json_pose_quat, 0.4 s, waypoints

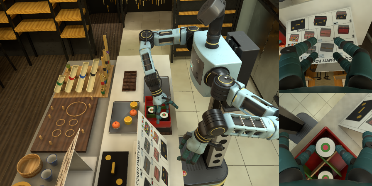R 296 110 938, -28 37 -88, 80 60 0, 112, tips 18 -79 125, 19 80 124, -19 30 132, -19 -30 132. L 298 481 1120, 32 -12 -94, 35 94 0, 34, tips 19 25 131, 19 -25 131, -19 -25 131, -19 25 131. Base. Camera 490 948 1898, -5 -73 -68, -99 11 -5
{"right": {"position": [0.296, 0.110, 0.938], "rotation": [0.215, -0.433, -0.869, -0.106], "gripper": 0.112, "thumb": [0.018, -0.079, 0.125], "index": [0.019, 0.080, 0.124], "middle": [-0.019, 0.030, 0.132], "ring": [-0.019, -0.030, 0.132]}, "left": {"position": [0.298, 0.481, 1.120], "rotation": [0.172, 0.173, 0.969, -0.031], "gripper": 0.034, "thumb": [0.019, 0.025, 0.131], "index": [0.019, -0.025, 0.131], "middle": [-0.019, -0.025, 0.131], "ring": [-0.019, 0.025, 0.131]}, "base": [0.000, 0.000, 0.000]}

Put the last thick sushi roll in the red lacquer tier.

{"right": {"position": [0.297, 0.110, 0.932], "rotation": [0.215, -0.434, -0.869, -0.107], "index": [0.019, 0.079, 0.125], "middle": [-0.019, 0.026, 0.131], "ring": [-0.019, -0.026, 0.131]}}
